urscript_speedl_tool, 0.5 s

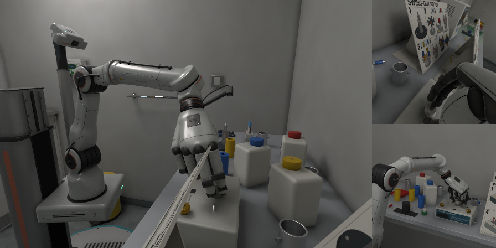R 75 257 449, 25 97 -3, -11 0 -99, 35, tips 22 40 176, 33 96 178, 9 96 178, -14 57 92, -30 56 84. Base. Camera 1224, 0 23 97, 100 0 0

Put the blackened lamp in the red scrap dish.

speedl(in_tool([0.000, -0.001, 0.001, 0.00, 0.00, 0.00]), a=5)
rq_move(197)
set_thumb([0.000, 0.013, 0.000])
set_index([0.000, -0.011, 0.000])
set_middle([0.000, -0.010, 0.000])
set_ring([0.000, 0.000, 0.000])
set_little([0.000, 0.000, 0.000])
set_base([0.000, 0.000, 0.000])
